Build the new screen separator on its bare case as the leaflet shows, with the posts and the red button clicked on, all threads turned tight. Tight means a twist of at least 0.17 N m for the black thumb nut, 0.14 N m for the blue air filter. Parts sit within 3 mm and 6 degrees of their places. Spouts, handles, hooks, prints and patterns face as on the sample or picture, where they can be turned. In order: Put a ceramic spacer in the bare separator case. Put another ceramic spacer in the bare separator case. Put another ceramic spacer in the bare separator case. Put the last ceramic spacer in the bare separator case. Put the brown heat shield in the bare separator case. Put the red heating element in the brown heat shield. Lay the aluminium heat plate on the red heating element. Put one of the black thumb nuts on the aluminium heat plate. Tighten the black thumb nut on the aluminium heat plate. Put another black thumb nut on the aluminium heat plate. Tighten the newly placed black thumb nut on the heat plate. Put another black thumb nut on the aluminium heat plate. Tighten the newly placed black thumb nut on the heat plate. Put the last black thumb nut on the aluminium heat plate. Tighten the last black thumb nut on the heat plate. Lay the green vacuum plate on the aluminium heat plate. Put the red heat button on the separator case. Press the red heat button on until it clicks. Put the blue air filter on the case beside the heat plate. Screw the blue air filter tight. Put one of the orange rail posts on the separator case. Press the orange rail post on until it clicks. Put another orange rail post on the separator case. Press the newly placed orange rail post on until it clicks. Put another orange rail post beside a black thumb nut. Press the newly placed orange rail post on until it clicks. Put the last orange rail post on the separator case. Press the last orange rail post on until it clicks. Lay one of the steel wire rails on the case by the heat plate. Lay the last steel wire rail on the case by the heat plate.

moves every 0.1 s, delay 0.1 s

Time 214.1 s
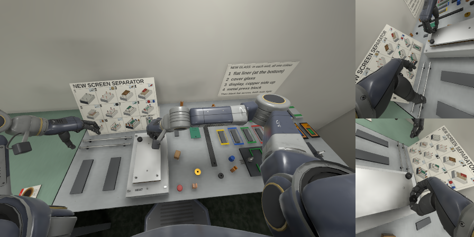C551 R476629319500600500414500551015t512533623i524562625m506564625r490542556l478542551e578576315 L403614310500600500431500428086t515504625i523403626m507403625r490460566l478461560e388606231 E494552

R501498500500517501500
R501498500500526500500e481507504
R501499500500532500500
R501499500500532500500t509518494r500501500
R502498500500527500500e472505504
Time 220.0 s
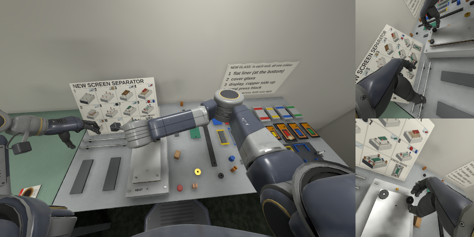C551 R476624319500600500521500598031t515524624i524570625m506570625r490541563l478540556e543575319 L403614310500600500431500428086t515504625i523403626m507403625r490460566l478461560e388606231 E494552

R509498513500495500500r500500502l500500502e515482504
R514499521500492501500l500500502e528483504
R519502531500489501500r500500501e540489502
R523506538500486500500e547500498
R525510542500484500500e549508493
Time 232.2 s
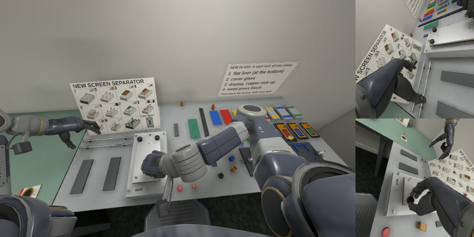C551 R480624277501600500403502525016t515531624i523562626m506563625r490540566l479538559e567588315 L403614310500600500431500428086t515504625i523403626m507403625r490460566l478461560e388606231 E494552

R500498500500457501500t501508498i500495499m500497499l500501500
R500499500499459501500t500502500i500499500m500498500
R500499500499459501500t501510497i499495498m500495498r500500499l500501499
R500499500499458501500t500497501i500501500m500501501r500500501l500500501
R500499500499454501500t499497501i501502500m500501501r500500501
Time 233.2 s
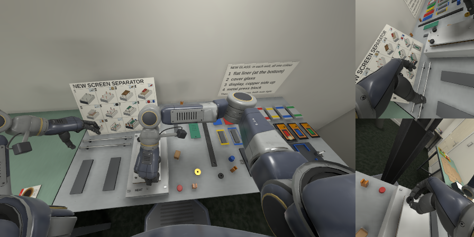C551 R480624277500600500497500400009t515535624i524559625m506559625r490540566l478539560e554577319 L403615310500600500431500428086t515504625i523403626m507403625r490460566l478461560e389606230 E494552

R501500499500445501500e446483495
R501500499500445501500e449482491
R501499499501450500500
R501499499501457500500e466489489
R501503499500471500500
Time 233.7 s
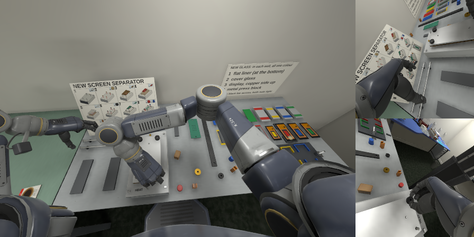C551 R480624277500600500582500443009t515535624i524559625m506559625r490540566l478539560e527569317 L403614310500600500431500428086t515504625i523403626m507403625r490460566l478461560e389606231 E494552

R501509499500487500500
R501510499500505500500
R501505500500523501500e516506506
R500505500501538501500e526508509
R500505501501549500500t501500500m500502502e538511511
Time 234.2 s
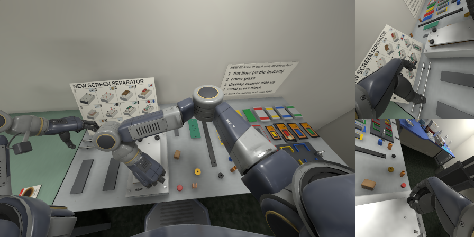C551 R480626277500600499580499440009t514534624i524559625m506558624r490540566l478539560e525569316 L403614310500600500431500428086t515504625i523403626m507403625r490460566l478461560e388606231 E494552

R501505501500555500500i499501501e548511511
R501505501500556500500m501503503e553512508
R501505501501556500500t500501500e556511504
R501505501501557500500e557508500
R502505501500557500500t500501500m501504504e557502497
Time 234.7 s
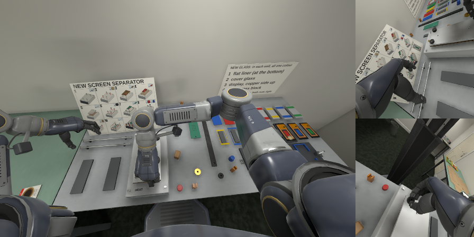C551 R480626277500600500493500400009t515534624i523559626m506558624r490540566l478539560e549574320 L403615310500600500431500428086t515504625i523403626m507403625r490460566l478461560e389606231 E494552

R502505500500557500500i500501500
R502505500500553499500m500505504
R502505500500546499500
R503506500500542499500m500506504
R503506499500540499500e513511494
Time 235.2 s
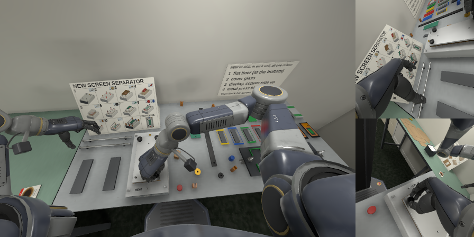C551 R480625277500600500419500441009t515534625i523559625m506557624r490540566l478539560e572570318 L403614310500600500431500428086t515504625i523403626m507403625r490460566l478461560e388606231 E494552

R503506499499540499500m500507505e509541490
R503506499499541500500e499563483
R503506499499545499500i501500500m501508505e484564483
R502506499499549499500m501509505e466550489
R502506498499547499500e455534493
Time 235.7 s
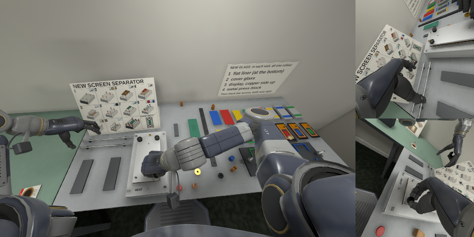C551 R480625277500600500403500522009t515535624i524559625m506557624r490540566l478539560e573590313 L403614310500600500431500428086t515504625i523403626m507403625r490460566l478461560e388606231 E494552

R502505498499541499500m501509505e453524494
R501501498499527500500m501509505e465514495
R502496498i499500500m500509505
R502495499499493500500m500509504
R501498500499476500500m500505501
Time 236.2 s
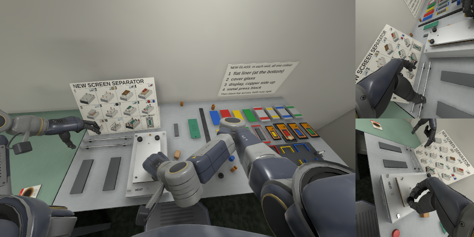C551 R480624277500600501423500564012t515535624i524559625m507564629r490540566l478539560e554600310 L403615310500600500431500428086t515504625i523403626m507403625r490460566l478461560e389606231 E494552

R501499500499463500500m500495497e547491498
R501499499499454500500m500493496
R501499499499451501500t500499500
R501499500499452501500m500497499
R500498501499453501500
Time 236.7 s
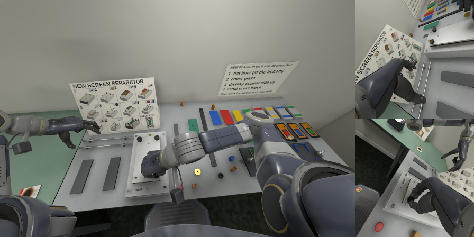C551 R481624277502600500400502493010t515535624i523559625m507560626r490540566l478539560e573593311 L403614310500600500431500428086t515504625i523403626m507403625r490460566l478461560e388606231 E494552

R499498500499452502500
R499499499499452502500
R500499500500449501500
R501499500500446501500
R500500499500445501500e451492509
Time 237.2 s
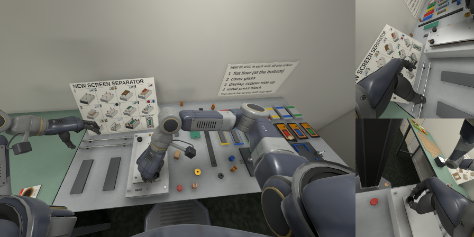C551 R480624278500600500446500416010t515534624i523559625m507559626r490540566l478539560e567587315 L403614310500600500431500428086t515504625i523403626m507403625r490460566l478461560e388606231 E494552

R500500498500445500500e448481509
R500500499500445500500
R501500499500445500500e447480500
R501500498500445501500e450464499
R501500499500446501500e452449496
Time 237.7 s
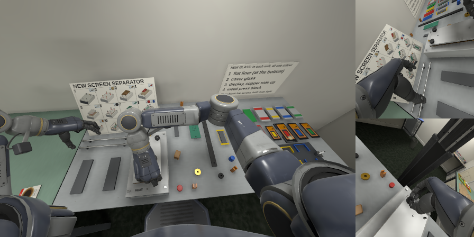C551 R480624277500600499546499411010t515534624i523559625m507559626r490540566l478539560e540579318 L403615309500600500431500428086t515504625i523403626m507403625r490460566l478461560e389606230 E494552

R500499499500453500500e459463491
R500500499500462500500
R501505499500478500500e483497493
R502510500
R502507500501512501500
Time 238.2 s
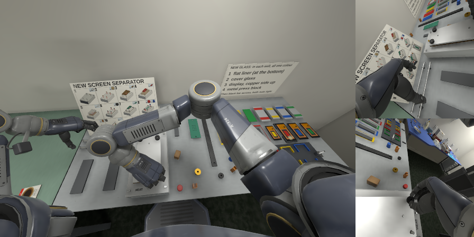C551 R480625277501600499591499459010t515534624i523559625m507558625r490540566l478539560e522564315 L403614310500600500431500428086t515504625i523403626m507403625r490460566l478461560e389606231 E494552

R501506500501529501500m500501501e521509508
R500505501500543500500t500501500e532509511
R500505501500552500500m500503502e541508512
R501505501501556500500i501500500e550510511
R501505501501557500500m500503503e555509508
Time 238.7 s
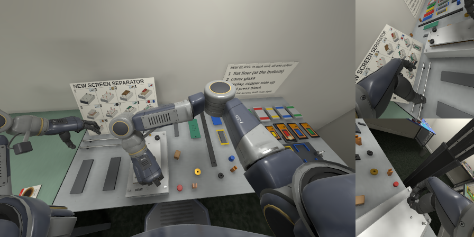C551 R480626277500600499546499411009t515534624i523559625m506558624r490540566l478539560e534567319 L403615310500600500431500428086t515504625i523403626m507403625r490460566l478461560e389606231 E494552

R501505501501557500500m500503503e557506504
R501505501501557500500e557502500
R502505501500557500500t501501500m500504504e553496496
R502505501500555500500e545487494
R502505501500547500500m500505504e533479495
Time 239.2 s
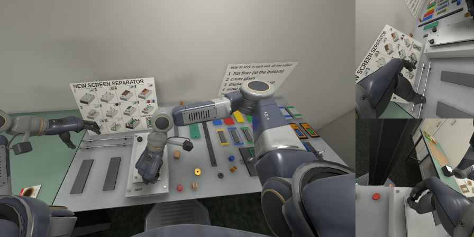C551 R480626277500600500446500416009t515534625i524559625m506557624r490540566l478539560e563567321 L403615310500600500431500428086t515504625i523403626m507403625r490460566l478461560e388606231 E494552

R502505501500538500500
R502505500500534499500m500506505
R502506500499533499500m500507505e502481498
R503506499499532499500e507508500
R504506499499531499500t500501499m501509505e507535499 Le501500500
